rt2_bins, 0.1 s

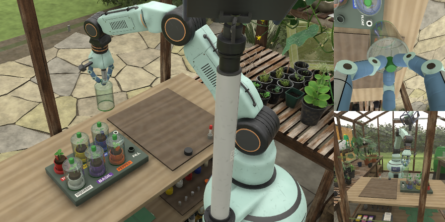R 615 125 324, 16 -7 -99, 91 -38 17, 13, tips 0 -12 145, 13 7 146, -14 7 146. Base. Camera -423 753 1076, 58 -55 -60, -68 -73 1

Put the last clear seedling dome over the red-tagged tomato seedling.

0 125 146 129 128 128 128 255 128 128 128 128 128 128 128 128 128 128 128 128
